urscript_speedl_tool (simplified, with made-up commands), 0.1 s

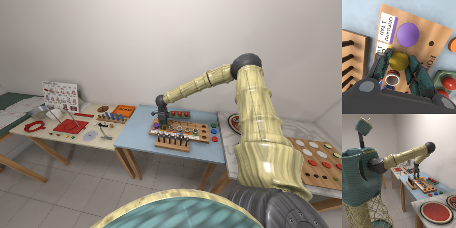R -60 670 633, 0 100 0, 18 -1 98, 45. Base. Head -24 41. Camera 740, 0 66 75, 100 0 0

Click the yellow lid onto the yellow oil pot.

speedl(in_tool([0.001, 0.003, 0.040, 0.00, 0.00, 0.00]), a=5)
rq_move(178)
set_base([0.000, 0.000, 0.00])
set_head([0.00, 0.00])
